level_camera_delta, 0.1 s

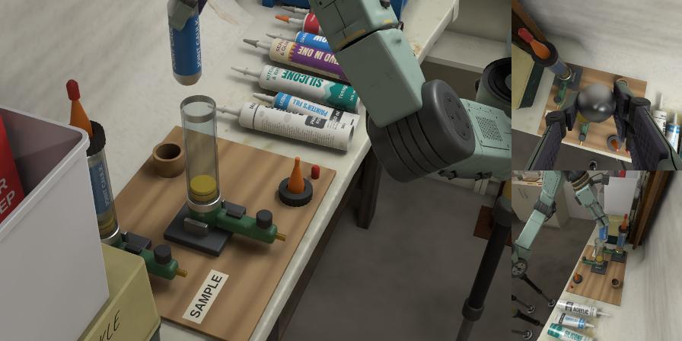R -93 476 855, -47 88 8, 17 0 99, 39. Base. Camera 877, 0 67 74, 100 0 0

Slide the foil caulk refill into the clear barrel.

R512497474500500500498 B500500500
